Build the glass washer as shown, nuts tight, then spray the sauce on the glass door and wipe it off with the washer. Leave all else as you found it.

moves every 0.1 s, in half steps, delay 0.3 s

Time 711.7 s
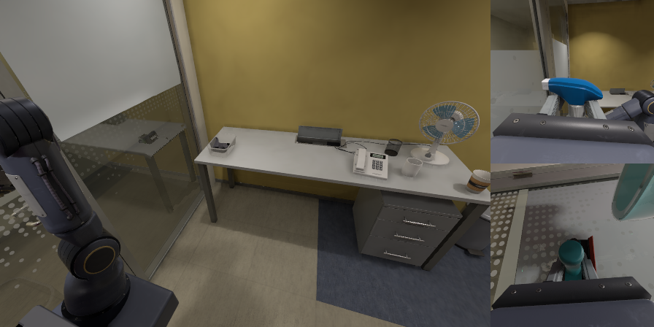C535 R275572331413492452505400509031e387532341 L295495320525503597596511475047e303552217

hold
L500500496500496500510
L500500493500492500500
L501500489500490500500
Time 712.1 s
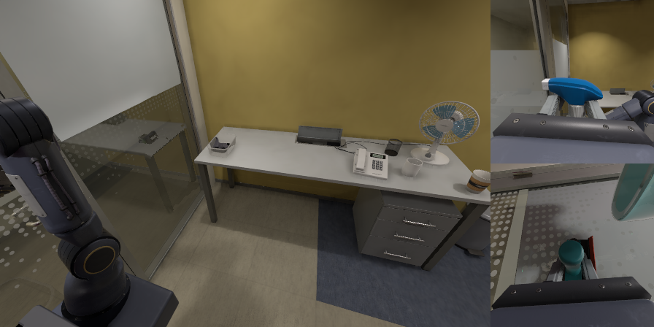C535 R275572331413492452505400509031e387532341 L295495320525503597596511475047e303552218

L502500492498490499500
L500500496e506498490
Le497502498
hold
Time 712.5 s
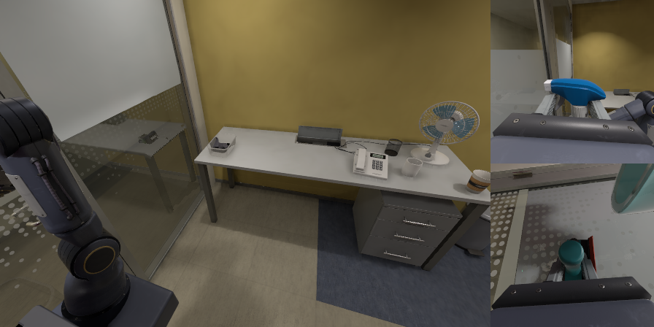C535 R275572331413492452505400509031e387532341 L295495319519503598597511481057e305552214

hold
L503498499500500500478
hold
hold
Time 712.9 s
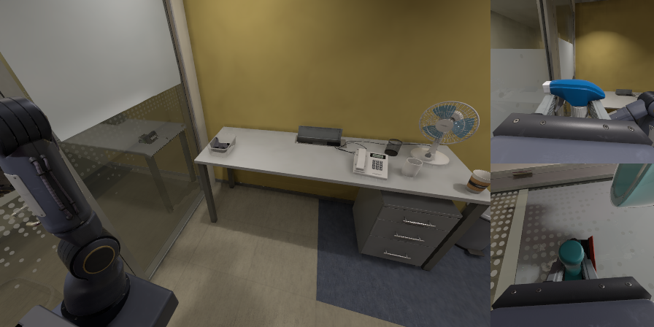C535 R275572331413492452505400509031e387531341 L294495319517503598598511482057e305551213

hold
hold
hold
hold
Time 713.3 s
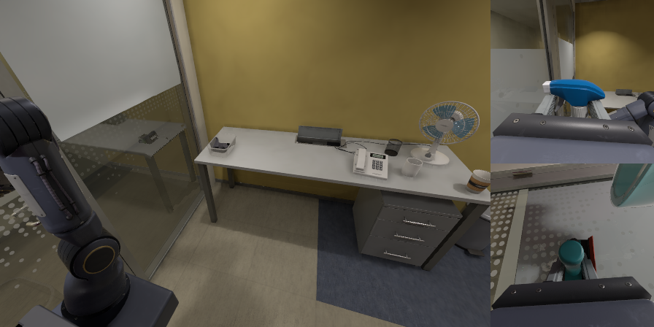C535 R275572331413492452505400509031e387531341 L295495319517503598598511482057e305551213

hold
L507510483500502500510
L513526466501504498506
L516542447502508497500
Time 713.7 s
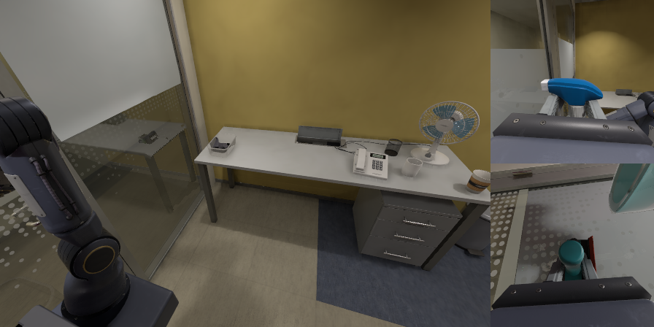C535 R275572331413492452505400509031e387531341 L295495319517503598598511482047e305551213

L522552434500510496500e494546425
L524558426500512496500
R499496502 L525558429500512496500
R499480502 L523558428499512497500
